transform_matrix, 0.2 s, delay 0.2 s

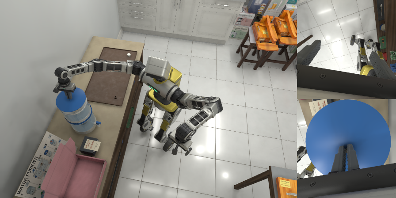R 559 -378 419, 18 11 -98, 55 -84 0, 7. L 370 400 508, 0 0 -100, 0 -100 0, 110. Base. Camera 766 516 1591, -41 -35 -85, -67 75 1
right matrix: 0.819 0.547 0.175 0.559 0.535 -0.837 0.113 -0.378 0.208 0.001 -0.978 0.419; gripper: 0.007
left matrix: 1.000 0.001 0.001 0.370 0.001 -1.000 0.001 0.400 0.001 -0.001 -1.000 0.508; gripper: 0.110
base: 0.000 0.000 0.000

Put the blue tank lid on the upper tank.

right matrix: 0.814 0.554 0.174 0.561 0.542 -0.833 0.114 -0.375 0.208 0.001 -0.978 0.420; gripper: 0.000
